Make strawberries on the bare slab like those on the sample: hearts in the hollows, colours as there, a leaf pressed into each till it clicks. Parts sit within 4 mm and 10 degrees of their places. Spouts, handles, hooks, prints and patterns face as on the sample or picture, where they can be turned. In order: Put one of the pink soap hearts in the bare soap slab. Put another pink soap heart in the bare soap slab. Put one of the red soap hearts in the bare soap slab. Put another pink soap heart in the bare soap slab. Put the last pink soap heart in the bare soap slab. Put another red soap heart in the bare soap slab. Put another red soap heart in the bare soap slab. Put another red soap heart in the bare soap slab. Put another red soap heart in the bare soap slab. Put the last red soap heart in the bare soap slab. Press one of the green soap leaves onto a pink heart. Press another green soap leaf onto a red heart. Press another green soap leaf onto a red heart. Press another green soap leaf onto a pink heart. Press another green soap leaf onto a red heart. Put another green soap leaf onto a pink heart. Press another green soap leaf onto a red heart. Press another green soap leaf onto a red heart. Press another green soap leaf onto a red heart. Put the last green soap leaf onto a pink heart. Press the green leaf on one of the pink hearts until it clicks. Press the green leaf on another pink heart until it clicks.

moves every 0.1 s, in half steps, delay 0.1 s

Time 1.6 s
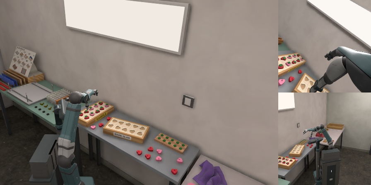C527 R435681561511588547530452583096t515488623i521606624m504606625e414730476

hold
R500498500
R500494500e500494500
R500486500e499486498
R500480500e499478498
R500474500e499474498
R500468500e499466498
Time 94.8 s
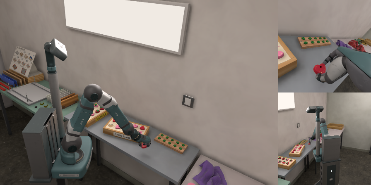C527 R526755543501595530600499500022t516521624i515571626m507545564e449635504

R400484597498466501500
R400482597498464501500
R400482597498464501500
R400482597498464501500
R398484598500464500500
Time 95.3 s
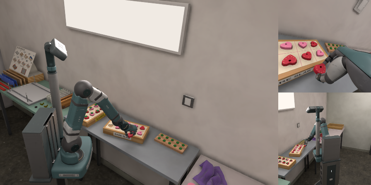C527 R501751566492596527595500530022t516521624i515571626m507545564e436632506

R398484598500464500500
R397484596500464500500
R397486596500464500500
R403502589500468500500
R415518578500472500500
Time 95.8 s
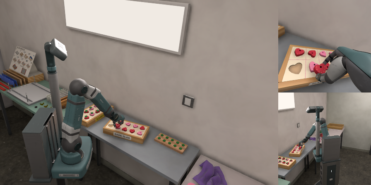C527 R476747589484596522581500559022t516521624i515571626m507545564e430631509

R445530551501482502500t500507499
R472534525
R489522510
hold
R496500502
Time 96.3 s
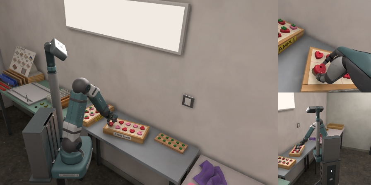C527 R464753599481596520572500569022t516521624i515571626m507545564e431634518

hold
R500500500
R502504499499498498500
R502508499
R502510499
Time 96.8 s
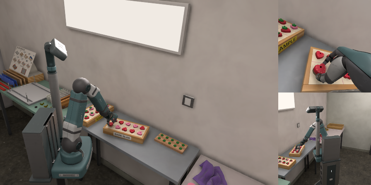C527 R464753600481596520572500569022t516521624i515571626m507545564e432634519

R502512499
R500510500
R500508500
R500504500
hold
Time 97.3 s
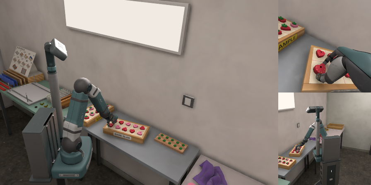C527 R464756600482596519572500570022t516521624i515571626m507545564e433635521

hold
Rt499505499i500494499
R500498500t500502500i500498500
Rt500499500i500501500
R500494500499498498500t500497500i500503500
R500474500496492495500t500495500i500505500
R499452503491484491500
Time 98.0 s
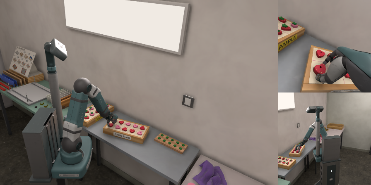C527 R464756600482596519571500570024t515520624i515573626m507545564e432635521

R498444501489478487500t500498500m500499503
R498454501489480487500m500499506
R499472503492486493500m500499507
Rm500500506
Rm499500504
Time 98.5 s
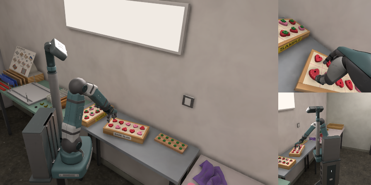C527 R464744600489599508559500580029t515516624i515576626m507543570e428632513

hold
Rm500500502
Rt500497501i500504501m500500501
Rt500489501i500514501
Rt500479500i500523499
Rt500477498i500524497
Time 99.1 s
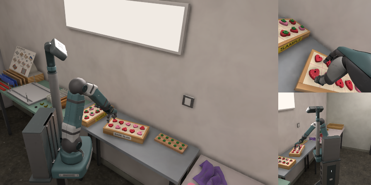C527 R464744600488599508559500580039t515510625i515585627m506543574e428632513

Rt500481498
hold
hold
hold
R524502491500506500500t500510501i500495501
R551504482500512500500t500516500i500489501
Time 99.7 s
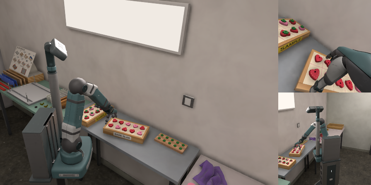C527 R464744600488599508559500580071t515488623i515605624m506543574e428632513

R571506477499516498500t500515498i500488501
R581508475499516498500t500512493i500487495
R586508472499518498500t500512485i500487488
R589508468499518498500t501511485i501487483
R589508468496516497500t501512489i501490487
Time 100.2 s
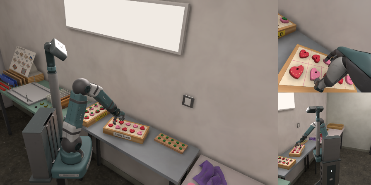C527 R482746594490599509570500571040t515509618i515586621m506543574e434633514

R587508469496516497500t501512495i501490493
R587508469499516498500t501508498i502490498
R589506468498516496500t501503500i501495500
R589506468498514496500i501495500
R587508469499514498500t500499500i500497500
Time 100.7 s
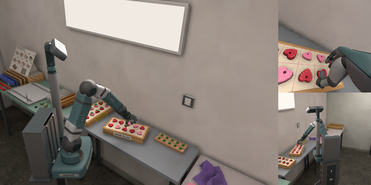C527 R504748587493599509580500560018t517524606i517570607m506543574e442636516

R587508469499514498500t500500499i500497500
R589508468497514499500t500503499
R589508468497512499500t500501500
R586508468498512496500t500502500i501497499m500500499
R585506468498512496500t500503500i500499500m500500501
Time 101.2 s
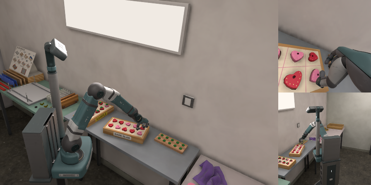C527 R527750580495600507587501550015t517525606i517567608m506543574e453641518

R586506470499510498500t500502499i500498499m500500499
R587508469497510499500t500501500i500501500m500500501
R587508469499510498500t500501500
R586508470499510498500i500501501
R582512472499508498500
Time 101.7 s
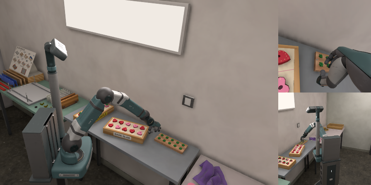C527 R550752573497600506591501541013t517527606i518566607m506543574e465648519

R567520477499506498500
R547526482499504498500
R523518489
hold
hold
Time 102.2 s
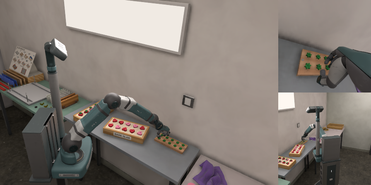C527 R565757568497600505593501536012t517528606i518566608m506543574e475656519

hold
R515524508
R529550515
R527558514
R512548507
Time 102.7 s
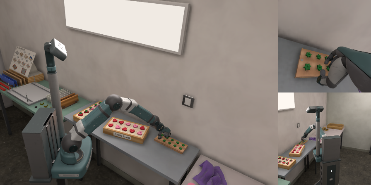C527 R568762569498600505593500536012t517528606i518566608m506543574e478660521

R501526502
hold
hold
hold
hold
hold
